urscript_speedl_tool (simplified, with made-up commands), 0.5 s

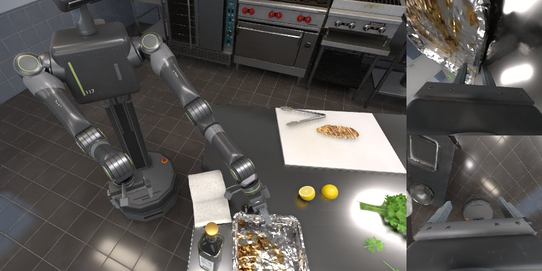R -260 763 394, 0 100 0, -94 0 -35, 110. L 220 808 345, 45 75 -48, 6 51 86, 32. Camera 834, -1 73 68, 100 1 0

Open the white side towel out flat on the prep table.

right: speedl(in_tool([0.000, -0.001, 0.000, 0.00, 0.00, 0.00]), a=5)
right: rq_move(0)
left: speedl(in_tool([0.000, 0.003, -0.052, 0.00, 0.00, 0.00]), a=5)
left: rq_move(180)
